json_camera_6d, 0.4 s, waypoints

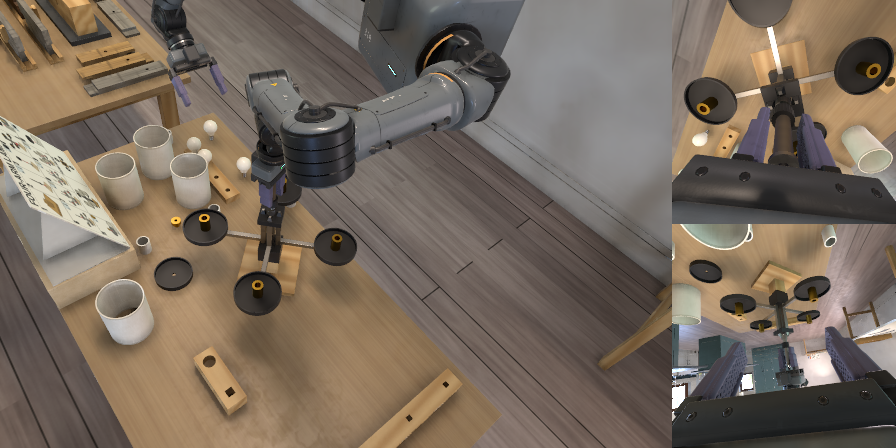R -343 -338 1247, 41 90 14, 78 -42 46, 94. L -149 -67 1107, -12 63 77, -48 64 -60, 35. Base. Camera 1145, 12 -62 -77
{"right": {"position": [-0.343, -0.338, 1.247], "rotation": [-0.475, 0.075, 0.877, 0.781, -0.423, 0.460], "gripper": 0.094}, "left": {"position": [-0.149, -0.067, 1.107], "rotation": [0.868, 0.444, -0.221, -0.480, 0.640, -0.600], "gripper": 0.035}, "base": [0.000, 0.000, 0.000]}

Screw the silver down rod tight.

{"right": {"position": [-0.343, -0.338, 1.247], "rotation": [-0.475, 0.075, 0.877, 0.781, -0.423, 0.460], "gripper": 0.094}, "left": {"position": [-0.149, -0.067, 1.109], "rotation": [0.987, 0.158, 0.037, -0.099, 0.765, -0.636], "gripper": 0.000}, "base": [0.000, 0.000, 0.000]}
